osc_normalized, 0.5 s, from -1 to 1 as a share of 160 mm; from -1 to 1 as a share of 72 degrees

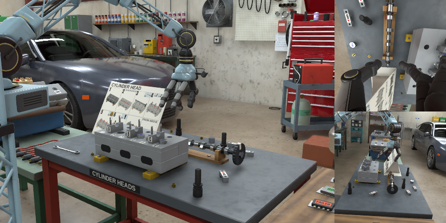R 616 -470 226, 0 0 -100, -97 26 1, 46, tips 0 -35 176, 30 125 157, 0 34 178, -30 124 157. Camera -809 -1011 524, 89 39 -21, 40 -92 0

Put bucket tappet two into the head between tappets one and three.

[0.729, -0.197, -0.307, 0.002, 0.001, 0.007, 0.40, 0.000, 0.000, 0.000, 0.000, 0.000, 0.000, 0.000, 0.000, 0.000, 0.000, 0.000, 0.000]
